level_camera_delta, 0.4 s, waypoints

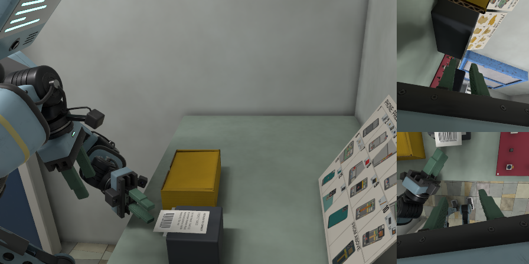R -248 367 614, 20 97 11, 6 10 -99, 58. L -146 497 682, 69 12 -71, 15 -99 -2, 26. Base. Camera 577, -3 41 91, 100 6 0

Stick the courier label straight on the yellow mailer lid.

R500500500 L527505473500500500500 B500500500
